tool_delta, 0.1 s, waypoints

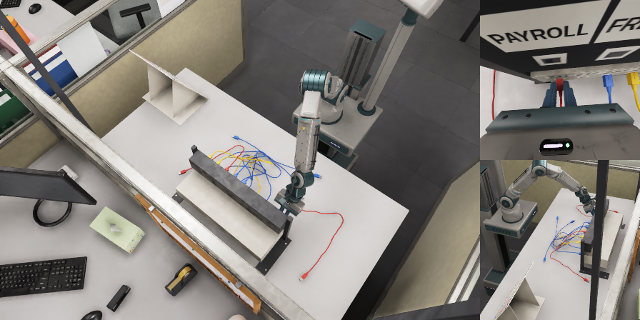R 119 1336 451, -33 85 -40, -76 1 65, 13. Base. Camera 1431, -3 88 48, 100 4 0

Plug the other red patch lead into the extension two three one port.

R500500499500500500515 B500500500
